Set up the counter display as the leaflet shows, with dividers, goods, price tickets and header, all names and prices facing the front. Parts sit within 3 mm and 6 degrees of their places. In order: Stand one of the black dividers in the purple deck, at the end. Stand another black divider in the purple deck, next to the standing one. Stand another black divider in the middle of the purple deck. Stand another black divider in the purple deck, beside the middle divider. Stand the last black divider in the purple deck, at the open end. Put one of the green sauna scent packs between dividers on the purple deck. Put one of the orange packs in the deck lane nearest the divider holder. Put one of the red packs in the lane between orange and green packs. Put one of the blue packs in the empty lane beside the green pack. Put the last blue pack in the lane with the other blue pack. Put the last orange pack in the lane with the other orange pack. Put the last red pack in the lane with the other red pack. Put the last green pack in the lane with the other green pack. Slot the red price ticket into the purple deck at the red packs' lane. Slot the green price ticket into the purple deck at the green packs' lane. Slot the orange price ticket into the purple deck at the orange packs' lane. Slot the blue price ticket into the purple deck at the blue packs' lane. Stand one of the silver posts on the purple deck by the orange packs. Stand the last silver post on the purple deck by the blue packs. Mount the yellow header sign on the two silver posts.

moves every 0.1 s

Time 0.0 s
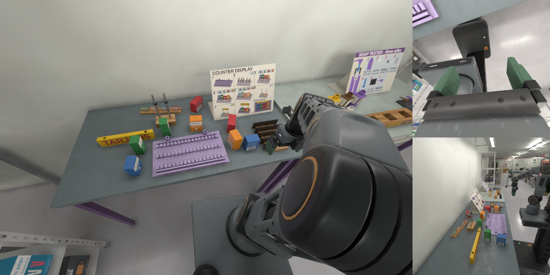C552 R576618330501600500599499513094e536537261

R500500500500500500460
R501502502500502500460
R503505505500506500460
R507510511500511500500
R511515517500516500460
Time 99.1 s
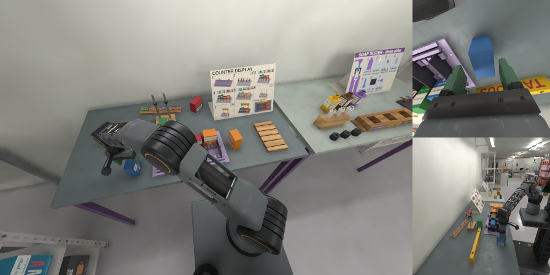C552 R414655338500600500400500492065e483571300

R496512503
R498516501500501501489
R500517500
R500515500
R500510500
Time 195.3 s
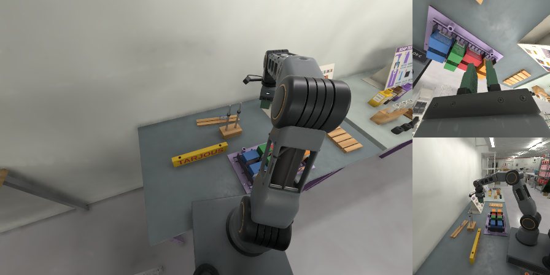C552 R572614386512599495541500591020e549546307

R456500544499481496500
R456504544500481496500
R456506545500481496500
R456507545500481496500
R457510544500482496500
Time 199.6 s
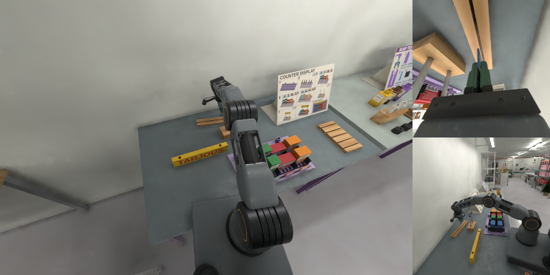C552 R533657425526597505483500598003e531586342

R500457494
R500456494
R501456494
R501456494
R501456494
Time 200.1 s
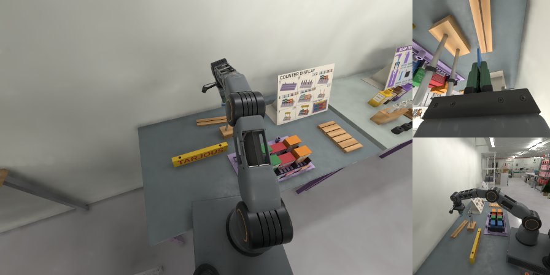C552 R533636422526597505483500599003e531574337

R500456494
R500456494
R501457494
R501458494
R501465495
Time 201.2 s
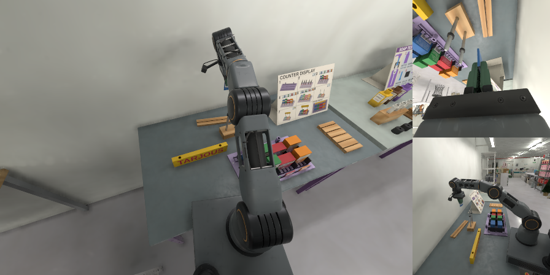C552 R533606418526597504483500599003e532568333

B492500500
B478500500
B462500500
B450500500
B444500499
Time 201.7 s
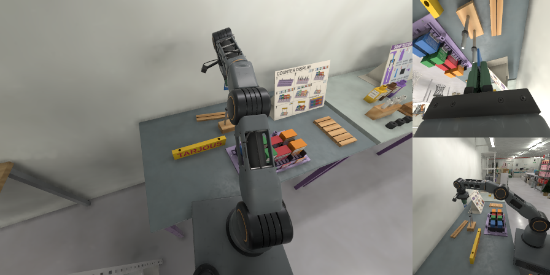C552 R533606418526597504483500599003e532568333

B443500499
B447500499
B456500500
B471500500
B486500500
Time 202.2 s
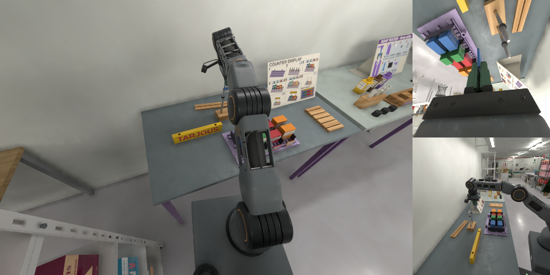C552 R533606419526597505483500599003e532568333

hold
hold
hold
hold
hold
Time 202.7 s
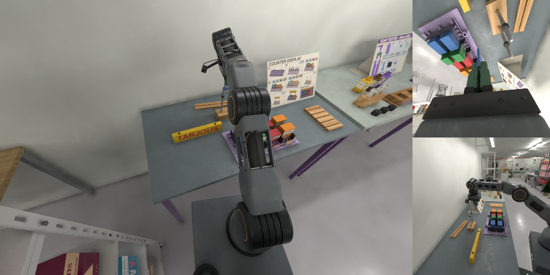C552 R533606418526597504483500599003e532568333

hold
R503502494
R507505486500499500500
R513509473500498500500
R519513461500497500500
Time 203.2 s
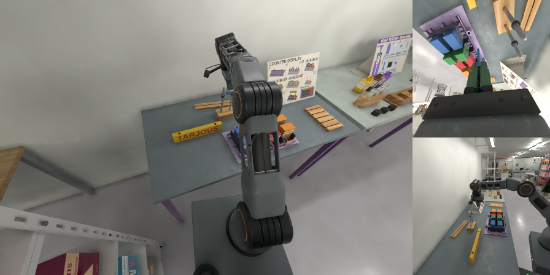C552 R537609411526597505481500598003e534560326

R523516452500496500500
R525518447500496500500
R526521445500496500500
R527521443499496500500
R527521443499496500500
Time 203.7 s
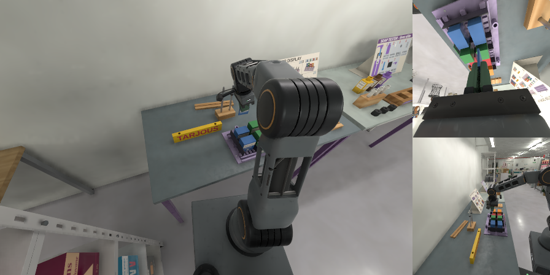C552 R550619383525597508473499596003e540542301

R526521445499496500500
R526522445499496500500
R526523447499496500500
R521528457
R514536469500498499500
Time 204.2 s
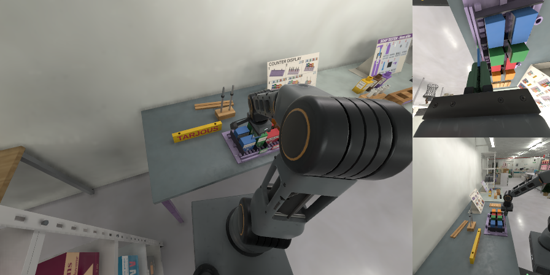C552 R563632357524597509467499594003e542537282

R507542483
R503544493
R502544499
R501544500
R500536500
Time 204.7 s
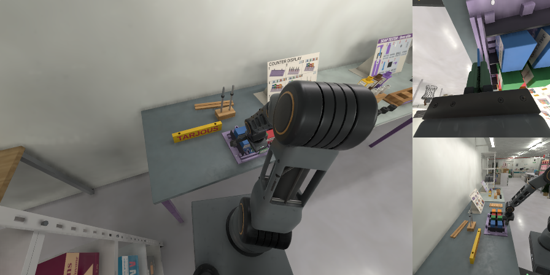C552 R564653354525596509466500594003e544540294

R499527500
R500516500
R500508500
R500503500
R500502500
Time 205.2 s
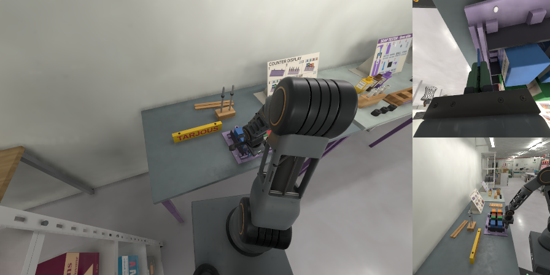C552 R564661354525596510466499594003e545543301

hold
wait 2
R500501501
R500503502
R500504502499500500500
R500505501
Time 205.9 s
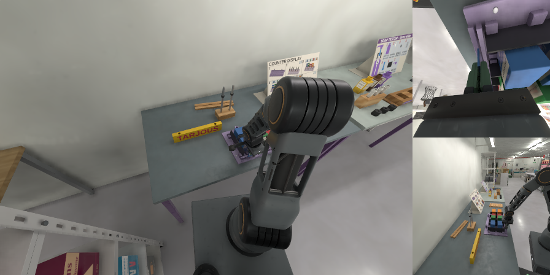C552 R564662355525596509466500594003e545543303

R500505501
R500505502
R499504502
R499505501
R500505500
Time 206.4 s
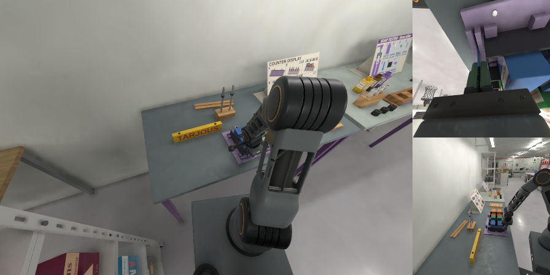C552 R564665355525597509466500594003e546545306

R501506500
R501506500
R500505500
R500504500
hold
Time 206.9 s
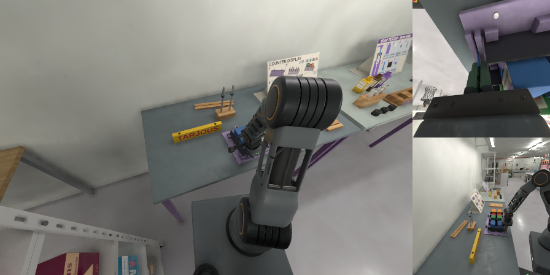C552 R564668355524597509466500594003e546546308

hold
R500500500
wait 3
R500500500500500500510
R500500500500500500509
hold
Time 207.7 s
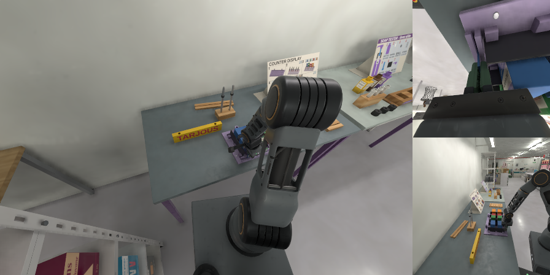C552 R564668355524597509466500594003e546546308

hold
hold
hold
hold
R500496500
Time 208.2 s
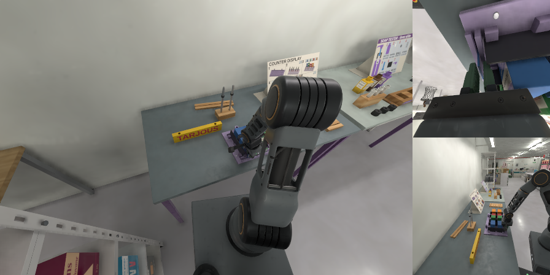C552 R564668355524597509466500594012e546546308

R500491500
R500478499
R500464499
R500455499
R500454500500500501500
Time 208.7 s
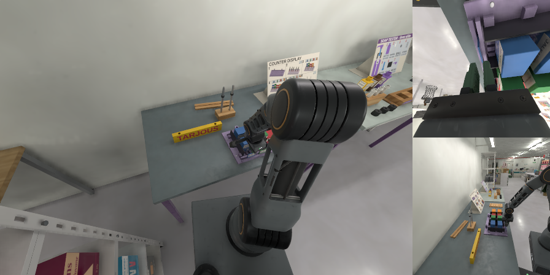C552 R564654355525596509466500594012e545540296

R499463501
R500476501
R500488500
R500496500
hold
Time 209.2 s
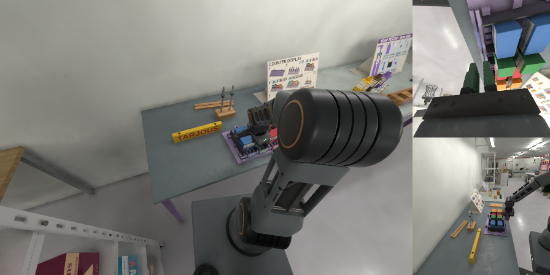C552 R564642355524597509466500594012e543538286

hold
hold
B506500500
B520500500
B535500500
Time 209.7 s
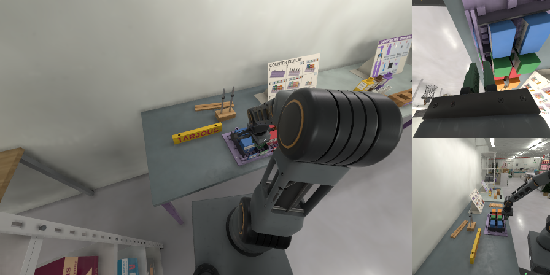C552 R564642355524597509466499594012e544538285

B543500500
B539500500
B527500500
hold
hold
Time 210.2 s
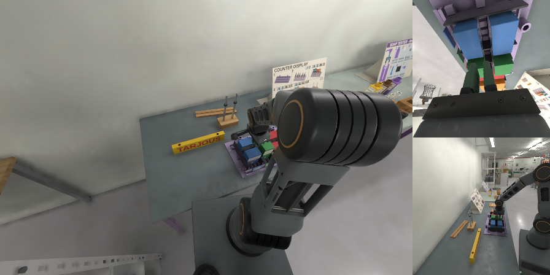C552 R564642355524597509466500594012e544538286

hold
hold
hold
hold
R497497506500500501520
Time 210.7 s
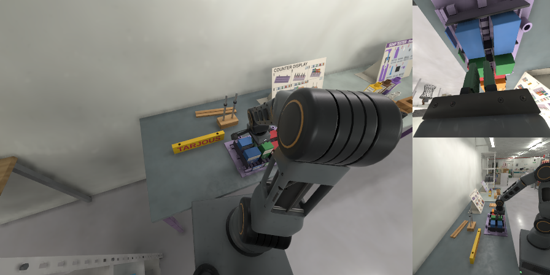C552 R564642355524597509466500594012e543538287

R493493514
R486486527499500503500
R480481537498500504500
R476477547498499505500
R474475551498499506500
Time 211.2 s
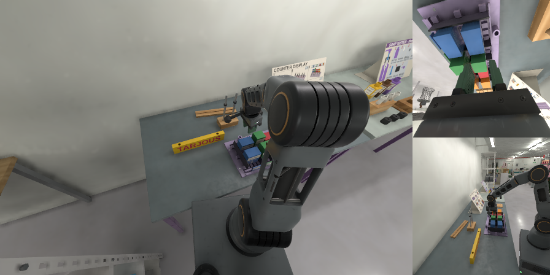C552 R556634371519598507466500594032e543540295

R473473553498500507500
R473474553498500506500
R474474553498499506500
R473473552498499506500
R474473552498499506500
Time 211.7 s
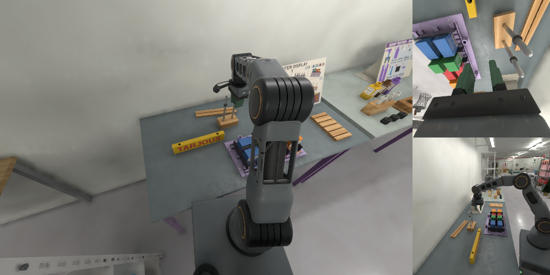C552 R540619401507600502465501594032e540550314

R474476550499500506500
R479485542499500505500
R484495532499500503500
R491508520500500502500
R496516510
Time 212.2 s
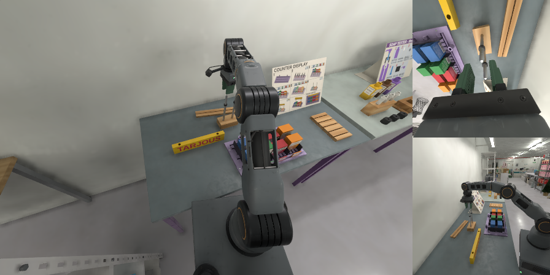C552 R532616417500600499465501594032e537567332

R500513503
R501506501
hold
hold
R500500500
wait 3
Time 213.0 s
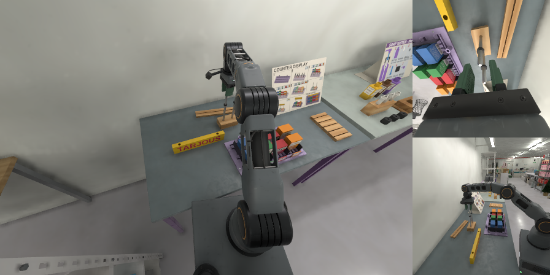C552 R532619418500600500465500594032e537568333

R499504498
R499509497
R499516498
R500522500500500500490
R500525500
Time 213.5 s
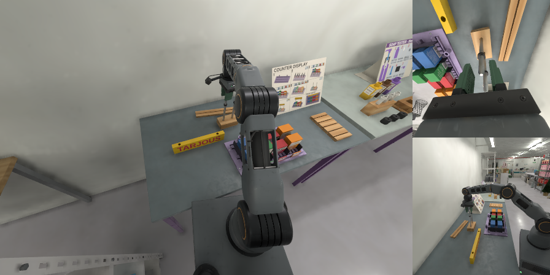C552 R531625417500600500465500594032e537567333

R500523500
R500514500
R500506500
hold
R500499500500500500478
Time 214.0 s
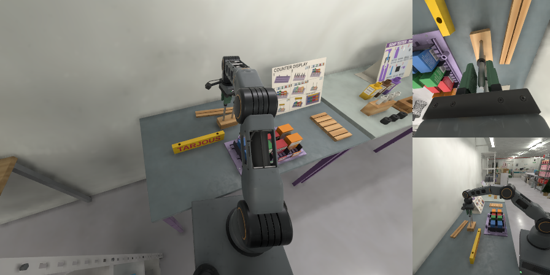C552 R531632417500600500465500594018e537568333

R500499500
hold
hold
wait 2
R500493500
R500483500
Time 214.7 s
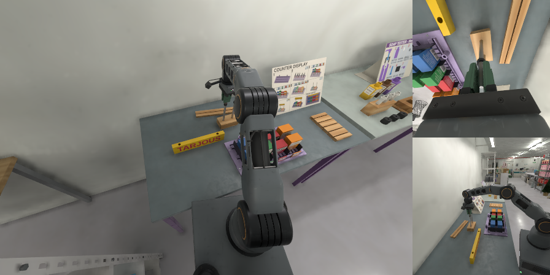C552 R531630417500600500465500594011e537568333

R500467500
R502455499
R508450494
R518455488
R532466478
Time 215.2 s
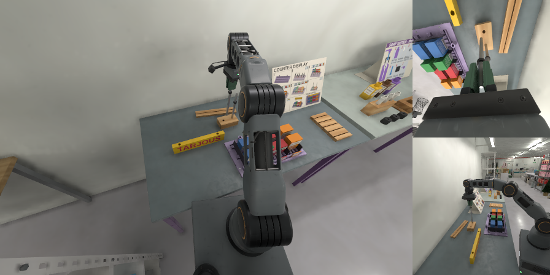C552 R536608414500600500465500594011e538564330

R544479470
R551487467500501500500
R554490469
R557491475
R560491482
